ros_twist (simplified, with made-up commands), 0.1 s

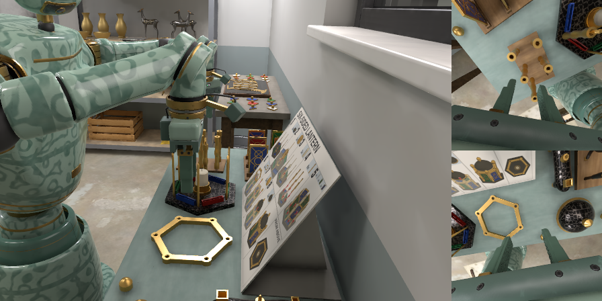R 538 -332 222, 1 0 -100, 3 -100 0, 52. L 510 222 174, 1 -1 -100, -68 -73 0, 38. Base. Camera 623 -908 516, -3 92 -38, 100 4 3

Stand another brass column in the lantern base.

right_twist: {linear: {x: 0.000, y: 0.000, z: 0.000}, angular: {x: 0.00, y: 0.00, z: 0.00}}
right_gripper: {position: 0.052}
left_twist: {linear: {x: -0.004, y: 0.006, z: -0.026}, angular: {x: 0.00, y: 0.00, z: 0.00}}
left_gripper: {position: 0.038}
cmd_vel: {linear: {x: 0.000, y: 0.000}, angular: {z: 0.00}}
